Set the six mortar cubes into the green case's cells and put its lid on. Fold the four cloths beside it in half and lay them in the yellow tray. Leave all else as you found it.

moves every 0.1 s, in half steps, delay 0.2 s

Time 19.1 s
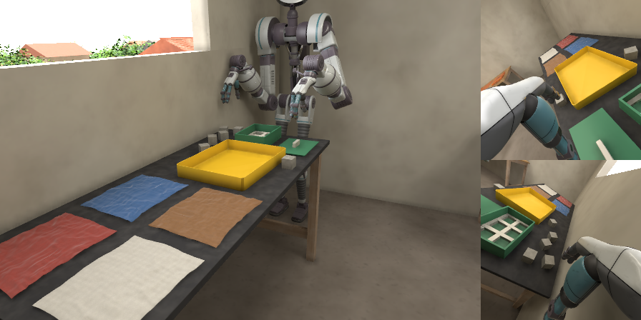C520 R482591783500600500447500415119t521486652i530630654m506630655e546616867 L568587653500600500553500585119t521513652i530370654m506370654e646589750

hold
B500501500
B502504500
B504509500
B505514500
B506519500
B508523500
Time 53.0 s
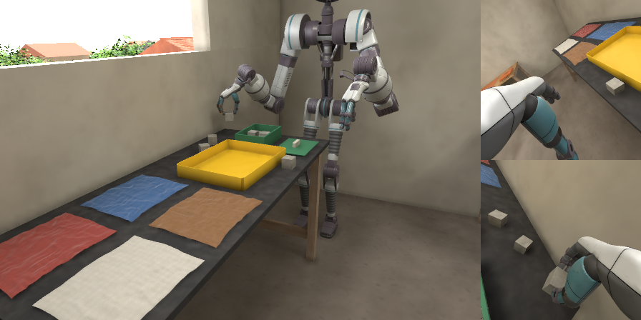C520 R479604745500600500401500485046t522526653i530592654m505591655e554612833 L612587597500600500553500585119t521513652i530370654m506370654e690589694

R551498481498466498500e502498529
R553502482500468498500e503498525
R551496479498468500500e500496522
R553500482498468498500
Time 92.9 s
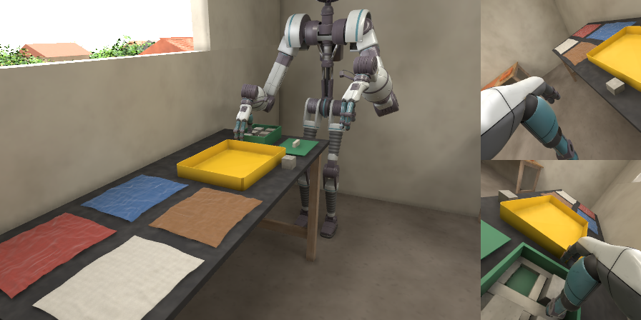C520 R501626688500600499455499411100t522499653i530619655m505619655e536605819 L612587597500600500553500585119t521513652i530370654m506370654e690589694

R498488500
R498488500
R498488500t500499500
R500488498
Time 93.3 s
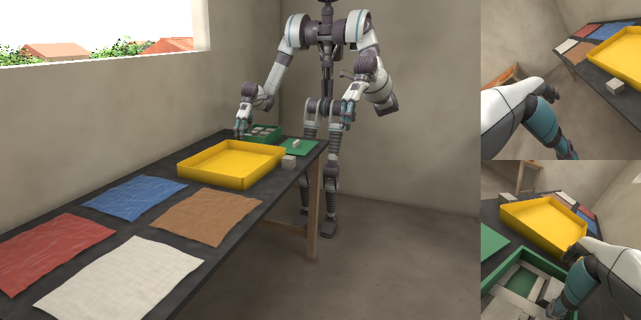C520 R501624688500600499455499411101t521498653i530619655m505619655e536605818 L612587597500600500553500585119t521513652i530370654m506370654e690589694

R500488498
R500490498
R498490500
R498490498
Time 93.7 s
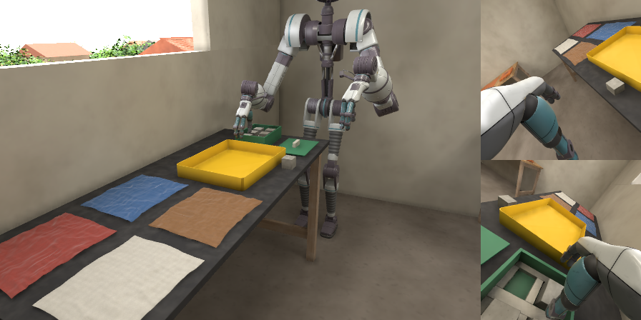C520 R501621687500600499455499411102t521497653i530619655m505619655e535604817 L612587597500600500553500585119t521513652i530370654m506370654e690589694

R498488498
R499488496
hold
R498496498
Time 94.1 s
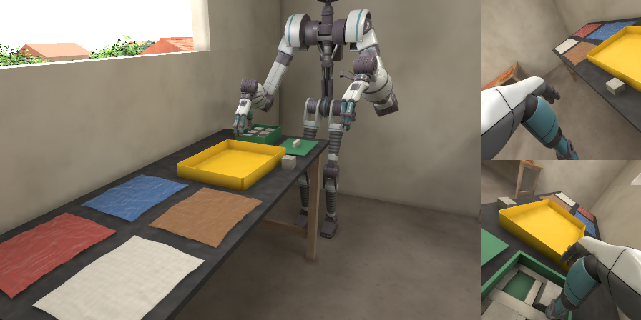C520 R501619687500600499455500411102t521497653i530619655m505619655e534604816 L612587597500600500553500585119t521513652i530370654m506370654e690589694

hold
hold
R500498502 L498500500
R499488504 L488500500t500498500i500501500m500501500
R499474506 L475500501t500493502i500505501m500503500
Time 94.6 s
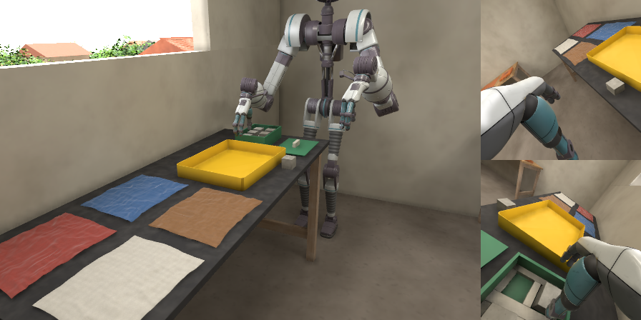C520 R500618686500600499455500411102t521497653i530619655m505619655e534603815 L612587597500600500553500585119t521513652i530370654m506370654e690589694

R498456510 L460506504t500498501i500502501
R495446515 L450512506t500493501i500504501
R495448524 L444516505t500487502i500508502m500503500
R496456532 L442516505t500497500i500504500m500503500
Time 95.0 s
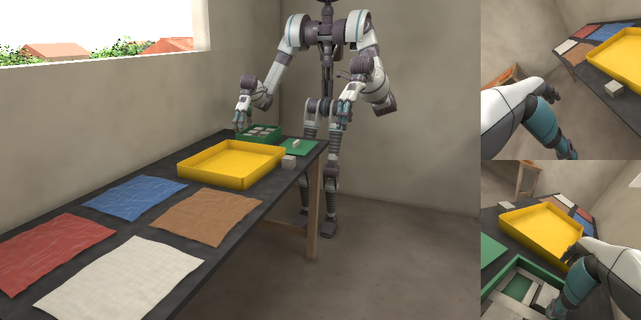C520 R500612688500600499455499411102t521497653i530619655m505619655e532603815 L607587598500600500553500585116t521509653i530374654m506372654e687589694

R495468544500502498500 L444516505t500500499i500502499m500505500
R496474552500504500500 L445514508t500504499i500501499m500505500
R495482558502506500500 L445514508i500503500m500505500
R494486562502506500500 L444516505t500499499i500504500m500505500
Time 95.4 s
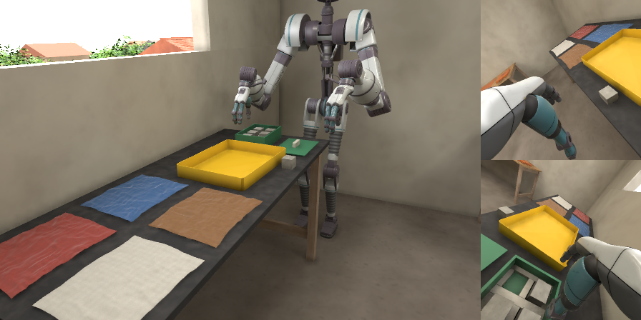C520 R499603695500600499454499411102t521497653i530619655m505619655e529601818 L595591599500600500553500585106t522504654i530379655m506376654e679589694

R494488562502506498500 L444516505t500496500i500504500m500505500
R494488562500506498500 L446516506i500504500m500505500
R494488562500504500500 L444516507t500496500i500504500m500505500
R493488564502504500500 L446516506t500496500i500504500m500505500
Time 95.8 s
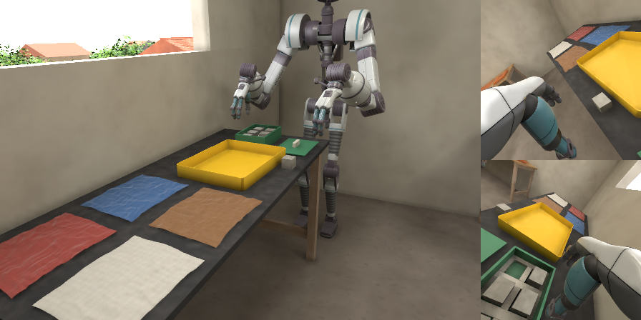C520 R498599708500600500450500413102t521497653i530619655m505619655e529602828 L583594600500600500552500585099t522503653i530384655m506382654e671589694

R494488562502506500500 L444514505i500504500m500505500
R496490562 L444516505t499496500i500504500m500505500
R496488562502504498500 L444516505i500504500m500504500
R494486562502506498500 L446518506t500497500i500504500m500505500e474492497
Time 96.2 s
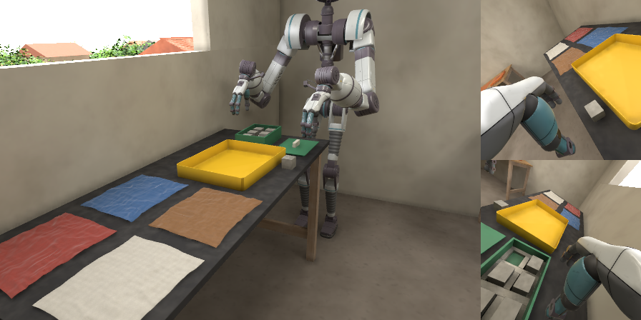C520 R497597721500600499447499415102t521497653i530619655m505619655e530601840 L571598601500600500553500585089t522498654i530389655m506388654e662589694

R494488562500506500500 L448524506498498502500t500497500i500504500e488488489
R494490562500506500500 L454536507t500497500i500504500m500503500e503486484
R494488562502506500500 L462554507t500496500e499496494
R494486560502506500500 L466562506m500502500e488504508
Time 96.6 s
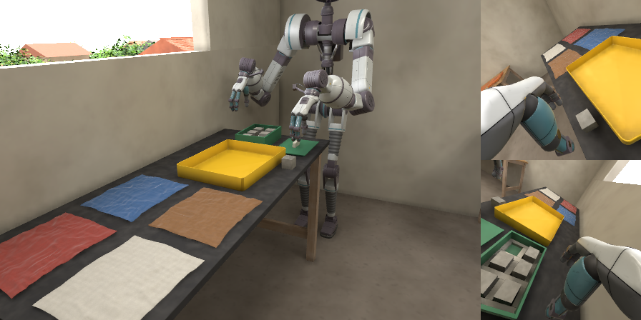C520 R496594733500600500444500417102t521497653i530619655m505619655e532600851 L561601603500600500552500585082t521495654i530393655m506393654e656587693

R495490554 L470566508t500496500e492506509
R495492546500504500500 L475552505t500496500e505496493
R497494534 L483540503i500503500m500502500e508494489
R500496522 L491528502t500491500i500508500m500504500
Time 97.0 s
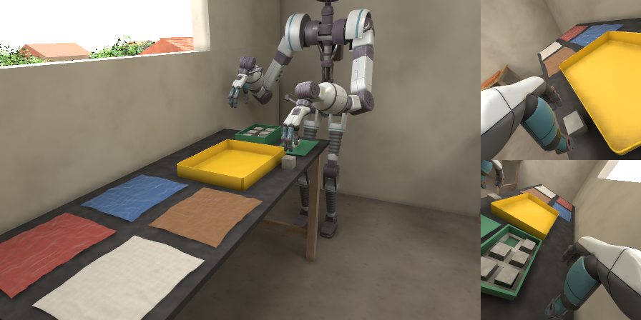C520 R495591747500600500441500419102t521497653i530619655m505619655e535598862 L551614604500600500552500586074t521491654i530396655m506396654e655587693

L496514501t500499500i501500500m499500500
R499500504 Li500497500m500498500
hold
Lm500499500
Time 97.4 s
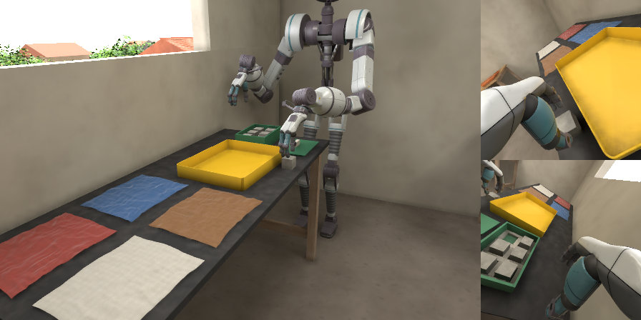C520 R494590753500600499440499420102t521497653i530619655m505619655e537597866 L549620605500600499552501586064t521484654i530401655m506399655e656586692

L500500500
hold
L500502500
L500506502
hold
L500504500
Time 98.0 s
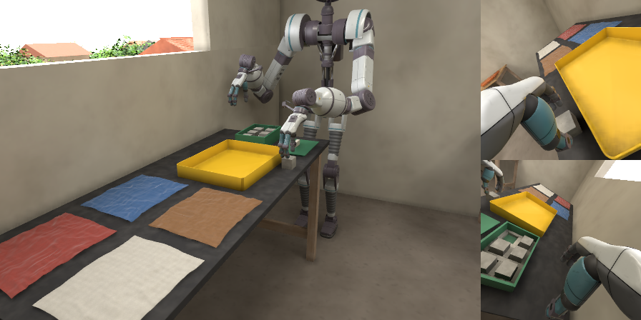C520 R494590753500600500440500420102t521497653i530619655m505619655e537597866 L549621605500600499552501586070t521487654i530396655m506396654e656586693

hold
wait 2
L500508502t500499500i500501500
L500516502t500495500i500503500m500502500
L500520500502500498500t500500499i501500500m500501500
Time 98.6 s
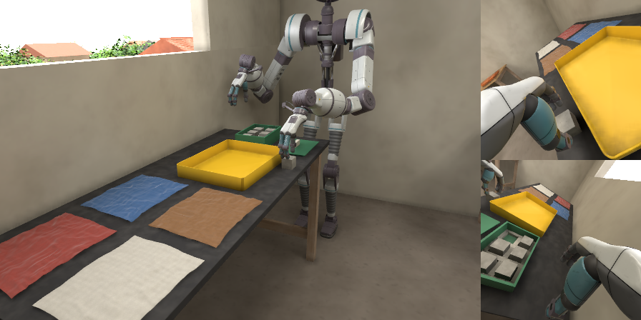C520 R494590753500600500440500420102t521497653i530619655m505619655e537597866 L549622605500600499552501586070t521487654i530396655m506396654e656586693

L500518500t500496500i500503500m500502500
L498518500t500500499i500501500
L500522500t500497500i500502500
Lt500501500m500502500
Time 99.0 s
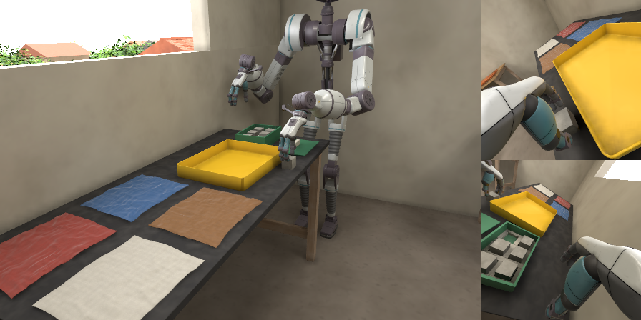C520 R494590753500600500440500420102t521497653i530619655m505619655e537597866 L549625605500600500552500586067t521485653i530398655m506398654e656587693

Lm500501500
L500500500t500499500i500502500m500502500
Lt500496500i500505500m500504500
Lt500497500i500502500m500501500
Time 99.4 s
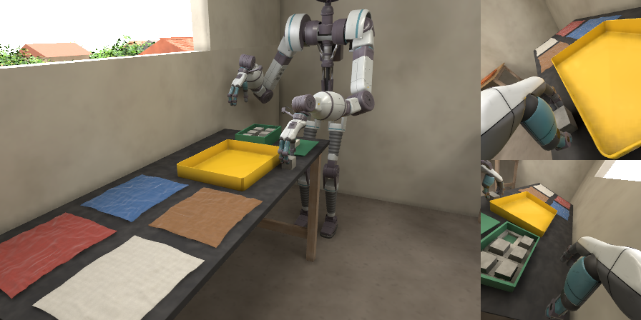C520 R494590753500600500440500420102t521497653i530619655m505619655e537597866 L549628605500600500552500586064t521484653i530400655m506399655e655587694

Lt500492500i500504500m500503500
Lt500499500i500501500
Lt500496500i500504500m500503500
Lt500501500i500502500m500501500
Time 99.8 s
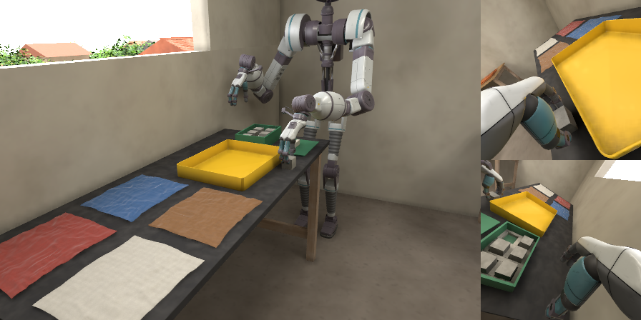C520 R494590753500600500440500420102t521497653i530619655m505619655e537597866 L549628605500600500552500586057t521480653i530403655m506402655e655587694

Lt500497500i500505500m500504500
Lt500496500i500501500m500505500
Lm500505500
Lt500496500i500499500m500501500
Li500505499m500501499
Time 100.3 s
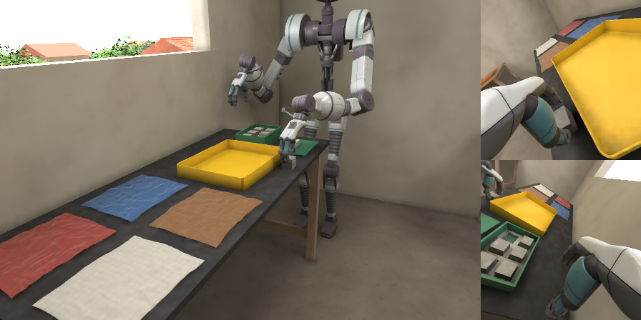C520 R494590753500600500440500420102t521497653i530619655m505619655e537597866 L549628605500600500552500586049t521476653i530407655m506407655e655587694

Lt500491499i500509499m500503499
Lt501486497i500512498m500506498
hold
Lt501485497i499511498m500507499
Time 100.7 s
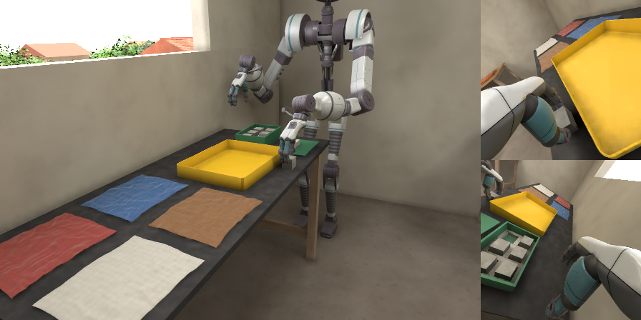C520 R494590753500600500440500420102t521497653i530619655m505619655e537597866 L549628605500600500552500586047t521475653i530408655m506407654e655587694

hold
hold
L500484500
L500466500
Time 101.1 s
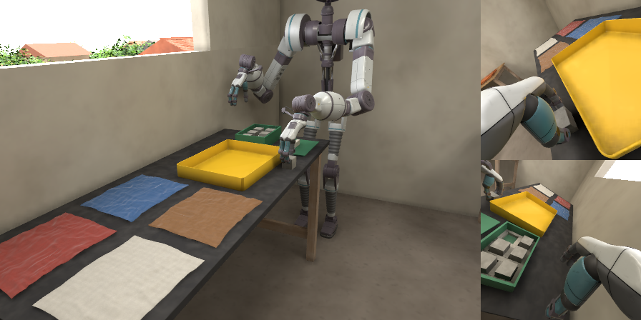C520 R494590753500600500440500420102t521497653i530619655m505619655e537597866 L549628605500600500552500586045t521474653i530409654m506409654e656587694

L498442498
R500500500 L500430500
R500500500 L500424502
L499428504500502500500
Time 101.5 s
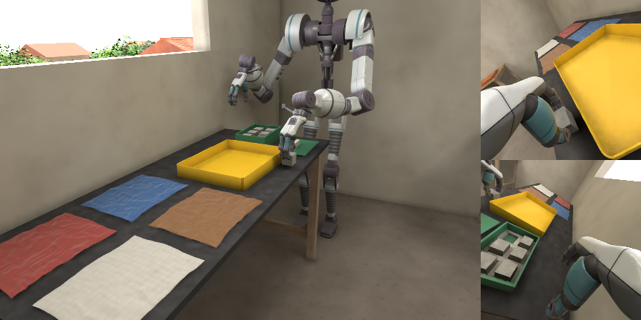C520 R494590753500600500440500420102t521497653i530619655m505619655e537597866 L549624605500600500552500586045t521474653i529409654m506409655e656586693

L495440513500508500500
L491454525500514498500
L486474540502520498500
L482488551502528500500
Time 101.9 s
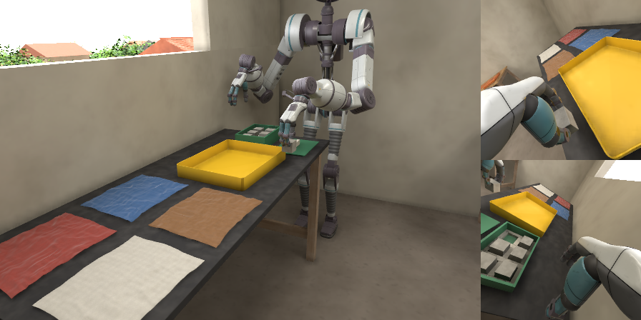C520 R494590753500600500440500420102t521497653i530619655m505619655e537597866 L548607606500600500554501584045t521474653i529409654m506409655e655584690

L480498559500532500500
L480500559500532500500
L478498561502532500500
L478500561502532500500
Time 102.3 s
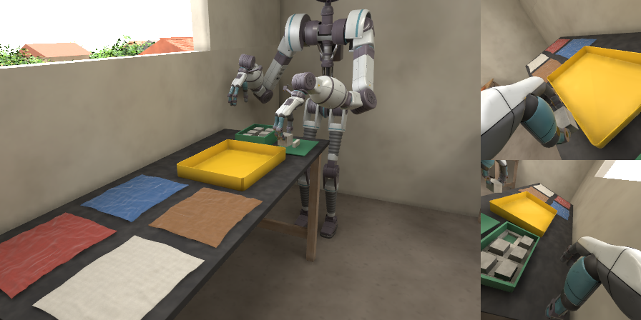C520 R494590753500600500440500420102t521497653i530619655m505619655e537597866 L545604617500600500569500573045t521474653i529409654m506409655e657584690

L478500561500532500500
L480500561500532500500
L478498561502532500500
L478498561502532500500
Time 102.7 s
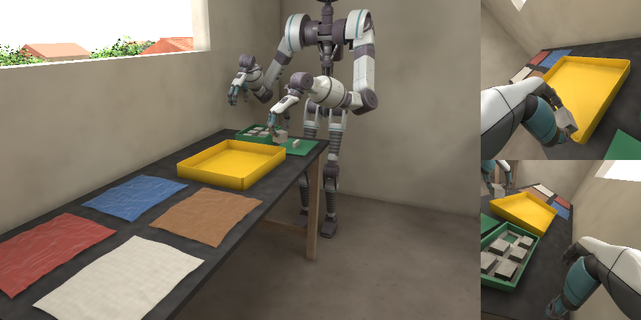C520 R494590753500600500440500420102t521497653i530619655m505619655e537597866 L541604628501600500582500557045t521474653i529409654m506409655e659586691

L478498561502532500500
L478498561502532500500
L478498561502532500500
L478498561502532500500
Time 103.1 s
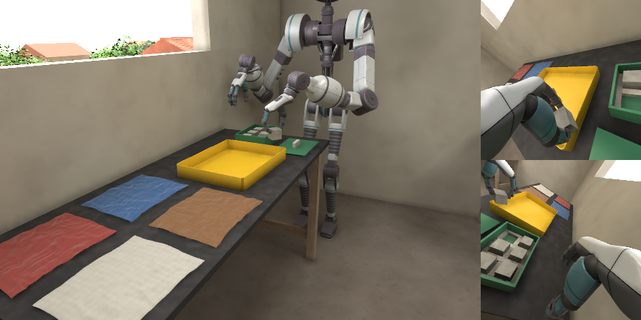C520 R494590753500600500440500420102t521497653i530619655m505619655e537597866 L536604643501600499594500533045t521474653i529409654m506409655e659586692

L480498561502532500500
L478498559500532500500
L478498561500532500500
L480500561502532500500
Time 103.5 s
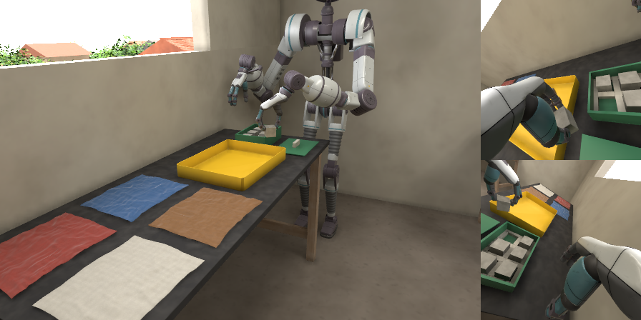C520 R494590753500600500440500420102t521497653i530619655m505619655e537597866 L531604656500600500600500510045t521474653i529409654m506409655e657586692

L480500561502532500500
L478498561502532500500
L478496561500532500500
L478498559500532500500e483482484
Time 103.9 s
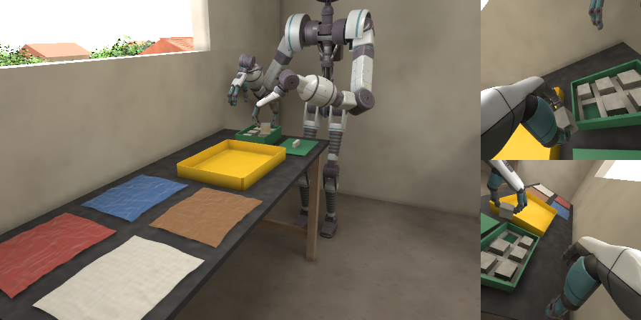C520 R494590753500600500440500420102t521497653i530619655m505619655e537597866 L527604669500600499599500486045t521474653i529409654m506409655e654586692

L481504555502528500500e491472474
L484512548502524498500e489480484
L489530533502518500500
L494550519502510500500
